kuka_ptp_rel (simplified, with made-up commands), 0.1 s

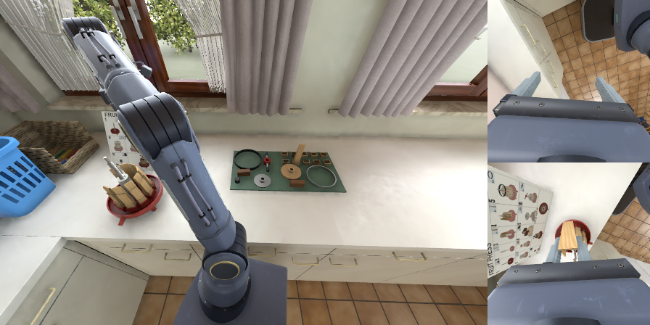R joints -14 22 -54 48 1 107 108, 425 -459 371, 0 -1 -100, -59 81 0, 27. L joints -17 21 12 59 -23 109 -82, 451 162 383, -1 0 -100, -97 26 1, 110. Torso joints 583. Base. Head -78 46. Camera -11 -80 664, 14 -68 -72, -98 -21 0

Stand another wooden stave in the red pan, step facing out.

R: PTP_REL {A1 -2.19, A2 1.84, A3 1.02, A4 -0.28, A5 0.28, A6 -0.13, A7 2.14}
R: GRIP(0.1)
